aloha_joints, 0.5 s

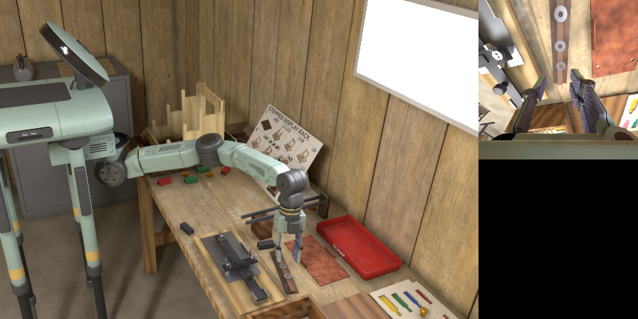R joints 23 105 94 54 72 88 -153, 634 -545 99, -4 -14 -99, 97 -25 0, 42. Torso joints 610. Base. Camera -14 -1487 1051, 39 78 -48, 90 -43 4
[0.405, 1.832, 1.642, 0.945, 1.252, 1.540, -2.676, 0.35, 0.610, 0.000, 0.000, 0.000]

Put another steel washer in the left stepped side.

[0.408, 1.819, 1.649, 0.950, 1.258, 1.526, -2.679, 0.35, 0.610, 0.000, 0.000, 0.000]
